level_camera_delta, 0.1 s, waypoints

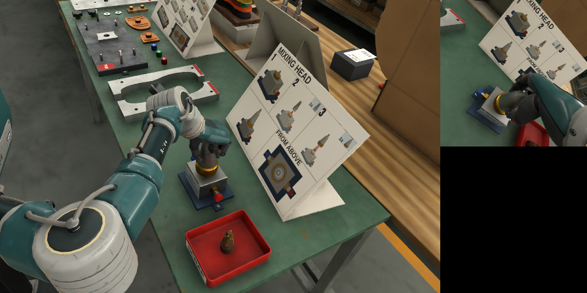R 13 595 577, 0 100 0, 83 0 55, 34, tips 14 23 124, 24 72 125, 6 71 125, -10 42 57, -22 41 51. Camera 723, 5 70 71, 100 -7 0

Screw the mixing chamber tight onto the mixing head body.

R500501503500557500485t506532489i498483496m500486495r500501499l501500500
